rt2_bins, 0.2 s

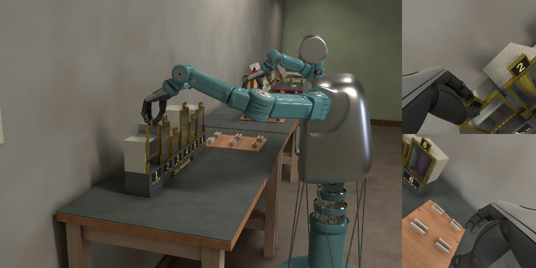R 444 -336 264, 0 0 -100, 100 -1 0, 56, tips 14 11 124, 21 82 126, 4 82 126. L 643 492 269, 10 2 -100, -100 2 -10, 2, tips 15 -38 124, 21 -55 125, 4 -55 125. Base. Camera -2 1882 612, 30 -92 -25, -95 -32 1

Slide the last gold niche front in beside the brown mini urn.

0 128 128 128 128 128 128 106 128 128 128 128 128 128 128 128 128 129 128 120 128 128 128 255 128 128 128 128 128 128 128 128 128 128 128 128
